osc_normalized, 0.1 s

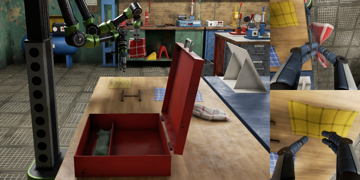R 442 -18 108, 0 0 -100, -24 97 0, 37, tips 0 -27 146, 12 26 147, -12 27 147. L 539 273 272, 0 0 -100, 14 99 0, 0, tips 0 16 144, 12 1 145, -12 1 145. Base. Camera 517 -2132 545, 0 96 -27, 100 0 0

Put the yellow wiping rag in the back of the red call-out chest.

[-0.024, 0.032, -0.046, 0.011, 0.003, -0.066, 0.41, 0.000, 0.000, 0.000, 0.000, 0.000, 0.000, 0.000, 0.000, 0.000, -0.036, 0.030, -0.011, 0.000, 0.000, 0.000, 1.00, 0.000, 0.000, 0.000, 0.000, 0.000, 0.000, 0.000, 0.000, 0.000, 0.000, 0.000, 0.000]
